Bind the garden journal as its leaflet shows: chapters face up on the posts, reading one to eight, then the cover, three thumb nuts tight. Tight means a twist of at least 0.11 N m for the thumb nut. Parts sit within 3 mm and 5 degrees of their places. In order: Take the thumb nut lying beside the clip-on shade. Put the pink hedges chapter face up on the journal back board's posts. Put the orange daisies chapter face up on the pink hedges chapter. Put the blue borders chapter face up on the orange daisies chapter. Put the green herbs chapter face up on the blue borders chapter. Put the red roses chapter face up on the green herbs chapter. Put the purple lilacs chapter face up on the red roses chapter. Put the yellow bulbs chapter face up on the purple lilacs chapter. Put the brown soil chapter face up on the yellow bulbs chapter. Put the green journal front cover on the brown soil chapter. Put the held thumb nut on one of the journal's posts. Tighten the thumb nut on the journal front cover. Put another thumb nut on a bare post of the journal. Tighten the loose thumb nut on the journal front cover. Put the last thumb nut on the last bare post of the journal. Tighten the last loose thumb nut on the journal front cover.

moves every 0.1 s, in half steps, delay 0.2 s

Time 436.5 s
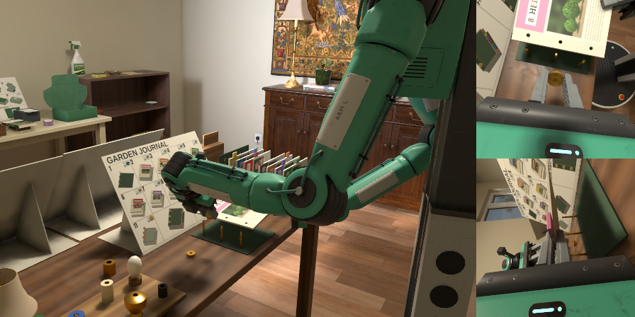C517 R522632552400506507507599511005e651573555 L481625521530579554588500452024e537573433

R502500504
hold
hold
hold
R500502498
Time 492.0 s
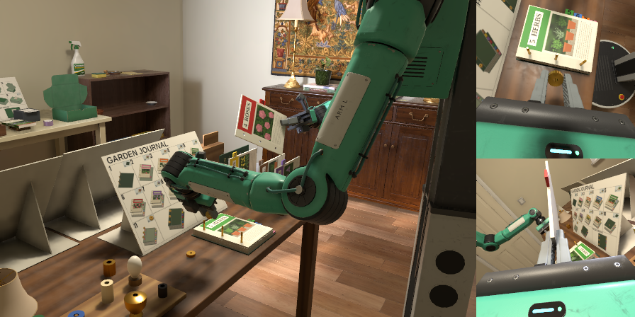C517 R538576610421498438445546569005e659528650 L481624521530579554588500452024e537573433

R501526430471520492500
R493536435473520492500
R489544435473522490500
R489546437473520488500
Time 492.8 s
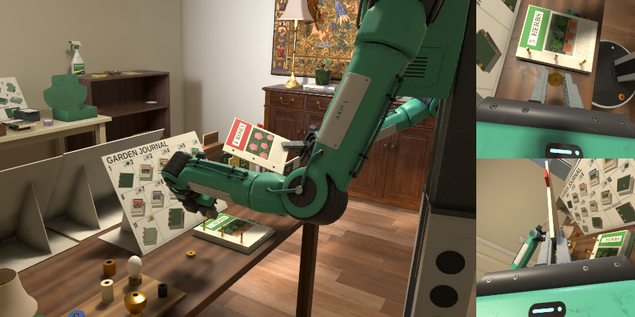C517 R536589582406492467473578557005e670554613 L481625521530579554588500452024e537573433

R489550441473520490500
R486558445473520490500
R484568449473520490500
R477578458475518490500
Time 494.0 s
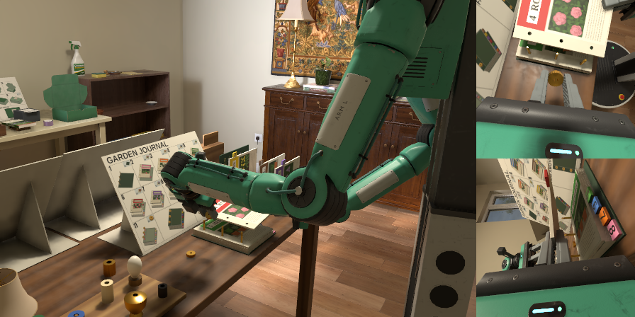C517 R523633551401506509507599511005e651573558 L481625520530579554588500452024e537573433

hold
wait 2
R504498502
hold
hold
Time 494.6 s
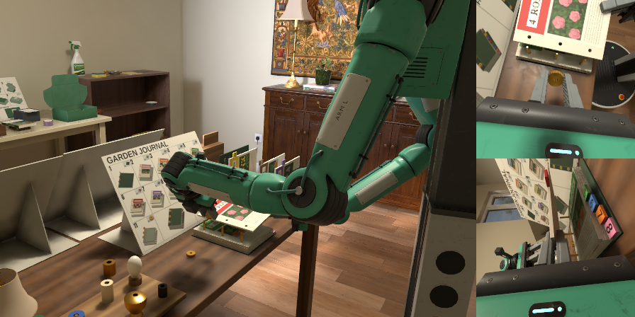C517 R523634551401506509507599511005e650574557 L481625520530579554588500452024e537573433

R502498502
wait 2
R500498498
R498500494
R497500492
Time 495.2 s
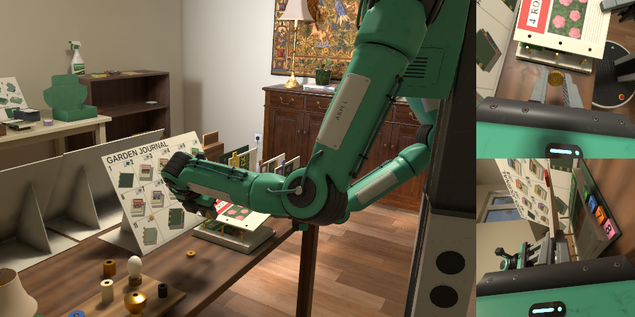C517 R523634551401506509507599511005e650574558 L481625521530579554588500452024e537573433

R494498494
R494498494
R495500492
R495500492
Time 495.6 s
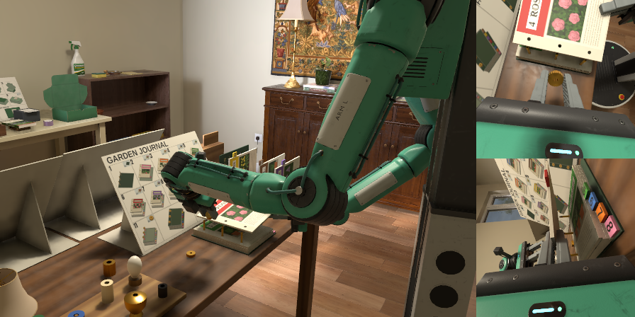C517 R522634550401506509507599511005e649574557 L481625521530579554588500452024e537573433

R494498494
R496498494
R498502494
R500504496
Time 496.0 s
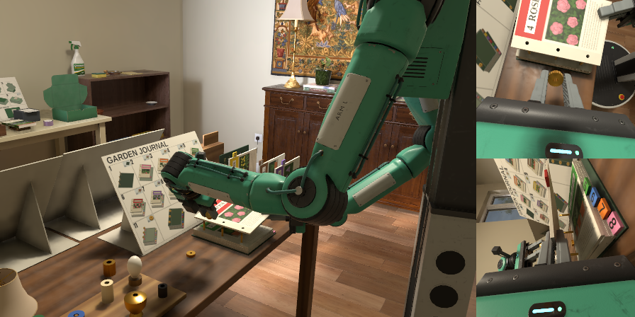C517 R520635548401506509507599511005e648574555 L481625521530579554588500452024e537573433

R500506500
R502508500
R502508502
R502506500
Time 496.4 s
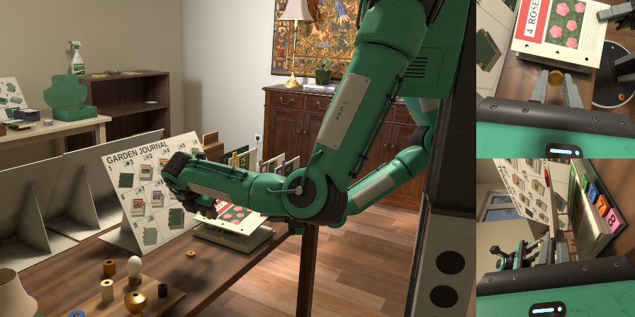C517 R520636547401506509507599511005e646575555 L481625521530579554588500452024e537573433

hold
hold
hold
R502504502
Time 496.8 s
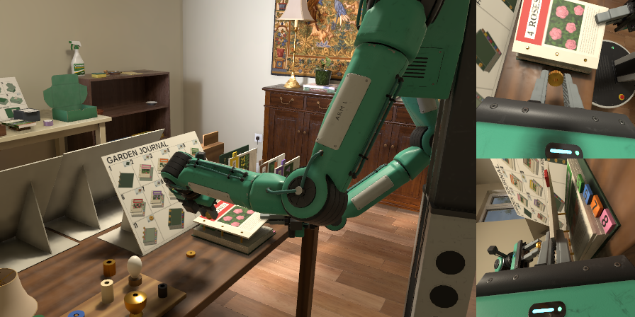C517 R520637547401506509507599511005e645575555 L481625521530579554588500452024e537573433

R502512502
R502520502
R502524500
R502518500
R502508500500500500514
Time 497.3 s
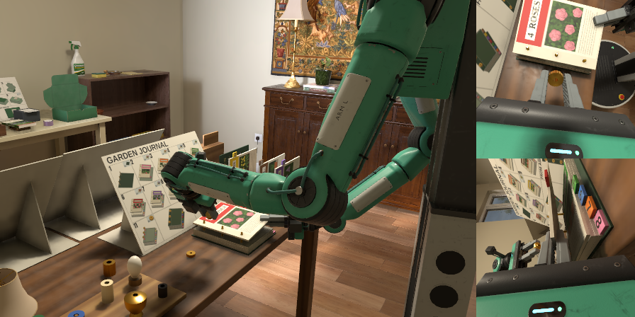C517 R520640547401506509507599511005e643576556 L481625521530579554588500452024e537573433

R502502500500500500505
hold
hold
R504498502
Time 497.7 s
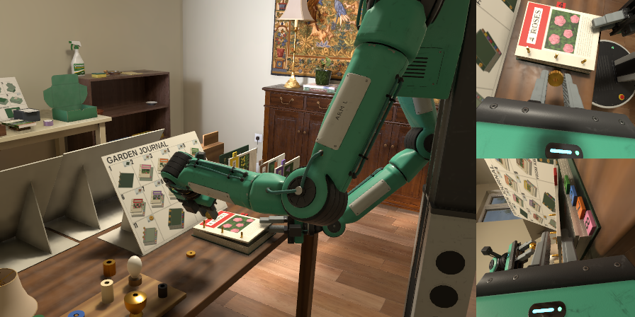C517 R519643547401506509507599511018e642576556 L481625521530579554588500452024e537573433

R512498501
R522498500
R536496497
R546490498502500502508
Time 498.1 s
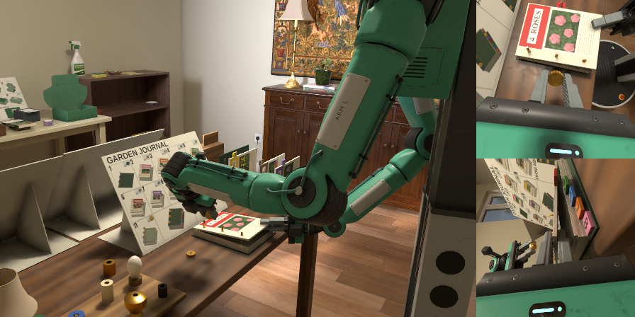C517 R520643547401506509507599511009e642576556 L481625521530579554588500452024e537573433

R548468504508494503500e551484520
R541444511514488503500e563480539
R535420519520484506500e568474551
R530402522525480508500
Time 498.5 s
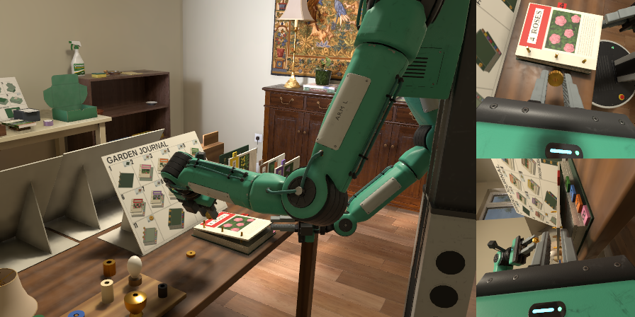C517 R529640547400505507506599514017e650574557 L481625520530579554588500452024e537573433

R528396524527476508500
R528396526527476508500
R528402532527476508500
R527410540527476508500
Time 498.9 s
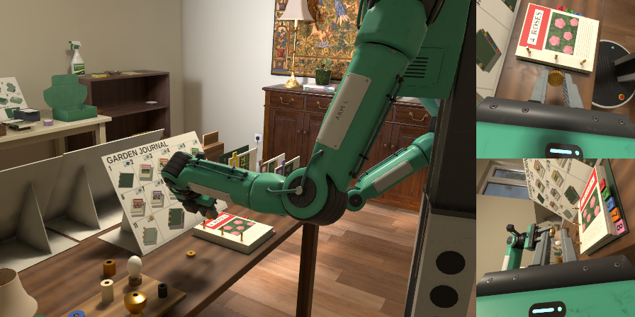C517 R535620551400502493500595531017e666567570 L481625521530579554588500452024e537573433

R524426556527476508500
R523442570529476508500
R524454580529476508500e501448641
R524456582529476508500e493436640
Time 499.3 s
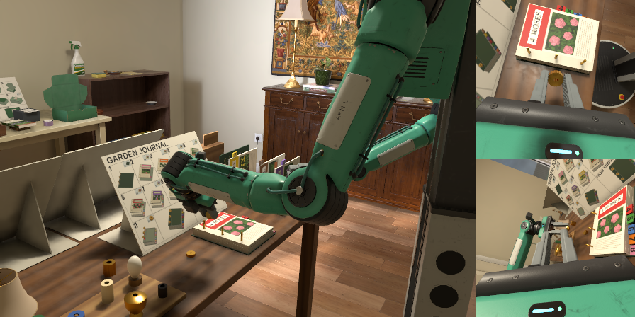C517 R541601560403500475488586549017e674558593 L481625521530579554588500452024e537573433

R524458584529476508500e488428631
R524462582527478508500e485422617
R524462582528476506500e482414609
R524464582528476506500e478408599
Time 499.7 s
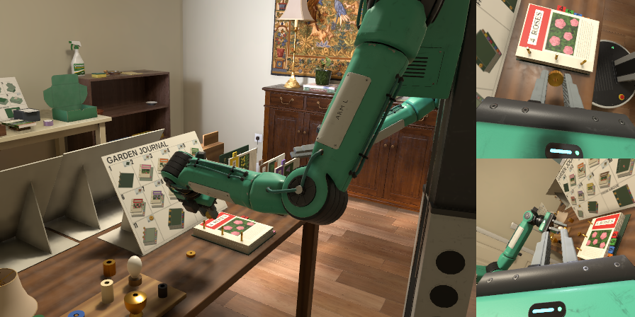C517 R546592578409503458473572564017e674545623 L481625521530579554588500452024e537573433

R524474582529476508500e473412586
R522486580529478508500e470422572
R522500576527478508500
R522510574527476508500
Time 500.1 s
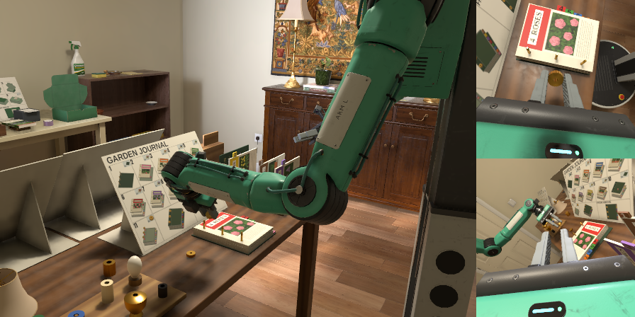C517 R551585597418510444458556571017e669525645 L481625521530579554588500452024e537573433

R522514576530476506500
R522514576530476506500
R522514576527476508500
R522516576528478506500e466464529
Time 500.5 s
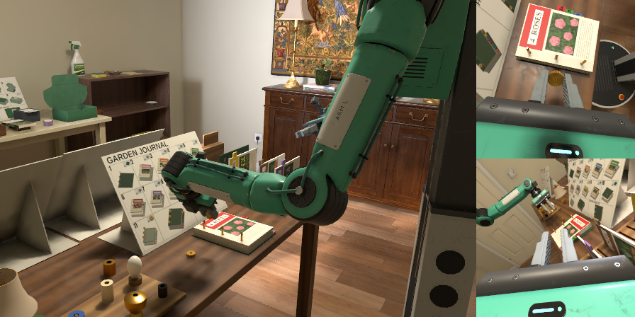C517 R556586614428519433442538572017e662512656 L481625521530579554588500452024e537573433

R522518574530478506500e466468525
R523526570530476506500e468484520
R519546560526478506500
R516568547522482506500
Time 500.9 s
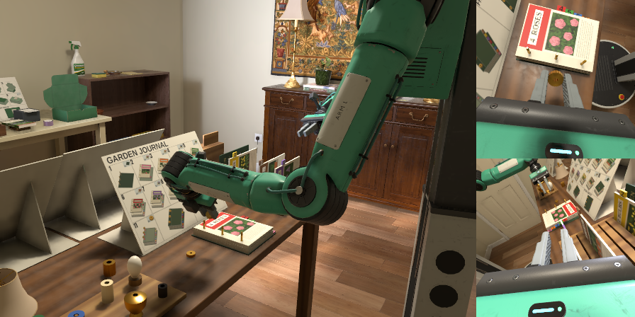C517 R560590631440531427429519567017e655504662 L481624521530579554588500452024e537573433

R513584539522484506500
R512588529520486504500
R509572519514488503500
R505546510510492501500
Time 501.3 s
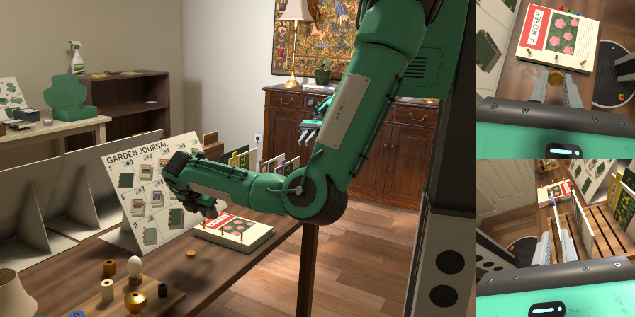C517 R564604643449542425419505558017e652513662 L481625521530579554588500452024e537573433

R504522504
hold
hold
hold
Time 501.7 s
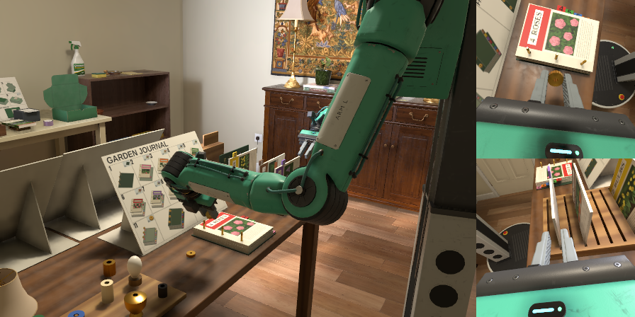C517 R565616646453547425415500553017e649523659 L481625521530579554588500452024e537573433

hold
hold
hold
R500496496
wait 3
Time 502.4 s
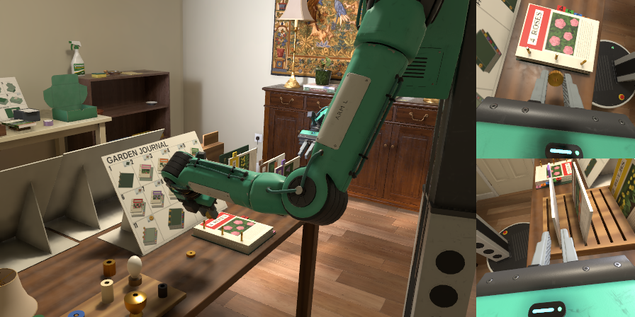C517 R565616646453547425415500553017e649523659 L481625521530579554588500452024e537573433

R499500492
R495504486
R488510477
R482514469
R479518464
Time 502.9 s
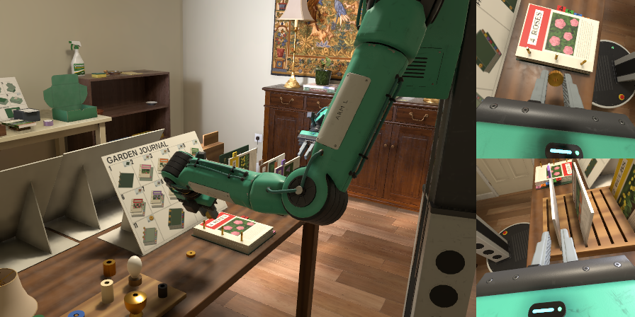C517 R564617645453547425415500553017e649524658 L481625521530579554588500452024e537573433

R479520462
R483516467
R488512475
R493506483
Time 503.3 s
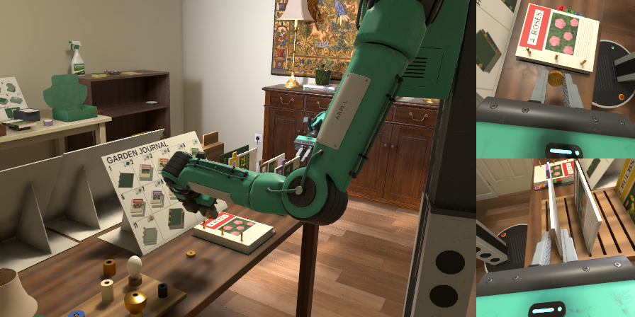C517 R560620639453547425415500553017e648529656 L481625521530579554588500452024e537573433

R497502492
R500500496
hold
R502500496500500500483
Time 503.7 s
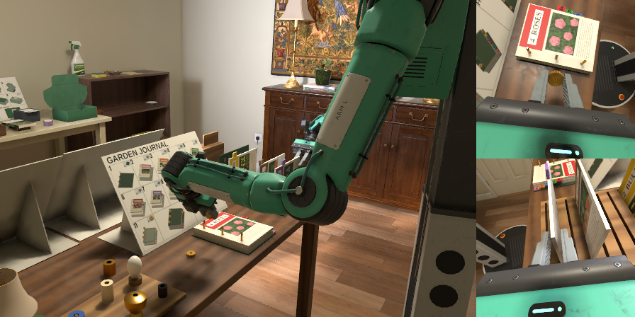C517 R558623634453547425415500553017e647532655 L481625521530579554588500452024e537573433

hold
R502498498
hold
R502496498
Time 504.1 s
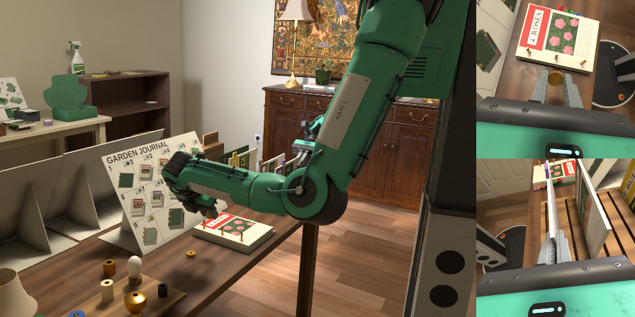C517 R558623634453547425415500553005e647532655 L481625521530579554588500452024e537573433

R502486498
R502472496
R502452496
R502434498498498502500
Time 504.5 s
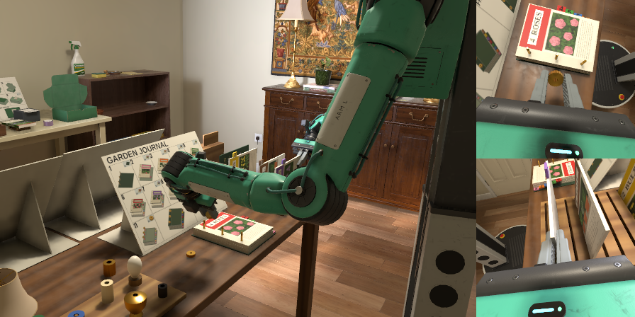C517 R558622634453547426416500553005e647531655 L481625521530579554588500452024e537573433

R500416496492498505500e506440525
R500404496485500509500
R500394496483500511500
R500390494481500513500
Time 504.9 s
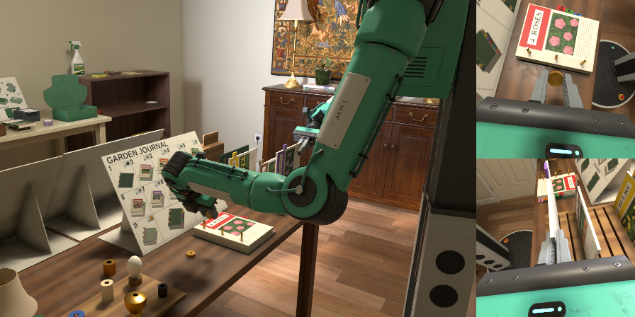C517 R557607634452543424415500553005e649520660 L481624521530579554588500452024e537573433

R499392492479500512500
R497402488477502510500
R494426475475508506500e512482499
R489454461474514500500
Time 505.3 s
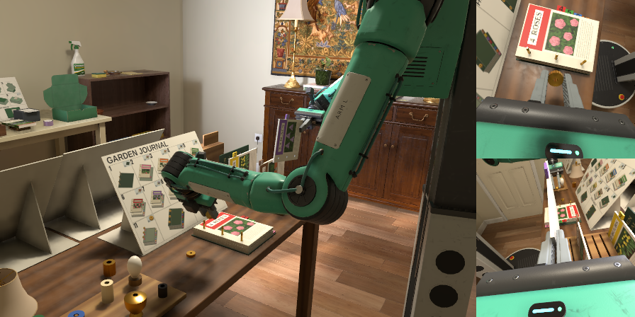C517 R557584633449529419416500554005e651505664 L481625521530579554588500452024e537573433

R484478449472518494500
R480490442471522492500
R481496440471522490500
R481498440473522490500
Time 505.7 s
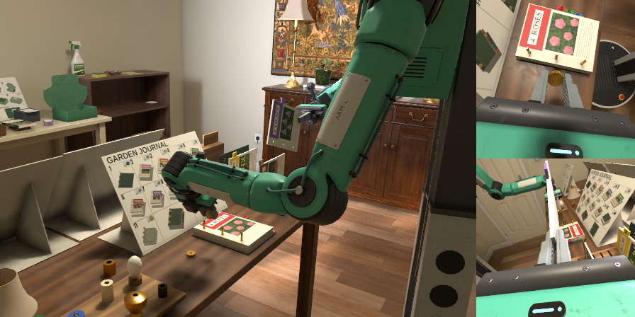C517 R554576626442516420421511560005e655505662 L481625521530579554588500452024e537573433

R481500440473522490500e518548471
R480500442471520490500
R480500442471520490500
R481500440473522490500
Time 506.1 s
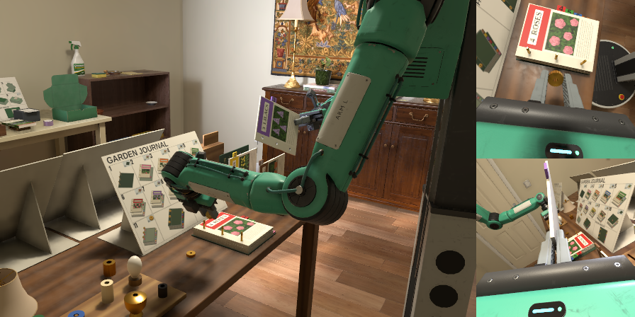C517 R549576614429504429433530568005e660515656 L481625521530579554588500452024e537573433

R481502440473522490500
R483506440473520490500
R482514442471520490500
R482526442471522490500
